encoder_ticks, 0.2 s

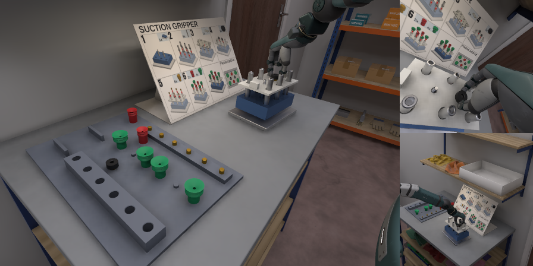R joints 23 10 111 22 0, 557 -196 134, 0 0 -100, 92 -39 0, 9, tips 10 29 125, 19 62 125, 7 44 70. Torso joints 480. Base. Camera 224 507 365, 58 -62 -54, -71 -70 5
2311,2162,3307,2300,2045,9,10,29,125,19,62,125,7,44,70,480,0,0,2048

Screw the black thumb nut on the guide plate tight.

2311,2161,3308,2301,2045,0,21,46,119,18,46,120,7,44,69,480,0,0,2048
